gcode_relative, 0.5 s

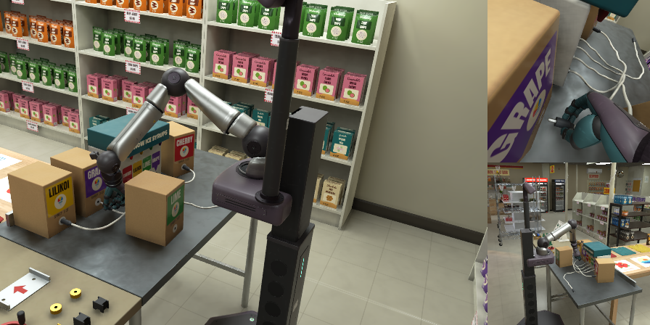R 538 210 39, 32 24 -92, -15 -94 -30, 11, tips 14 34 124, 23 60 125, 7 61 124, -10 43 56, -22 41 51. Base. Camera -471 1263 885, 38 -83 -41, -89 -45 9

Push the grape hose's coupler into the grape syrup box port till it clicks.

G91 G1 X1.0 Y-2.1 Z0.3 A0.0 B0.0 C0.0 S0.0
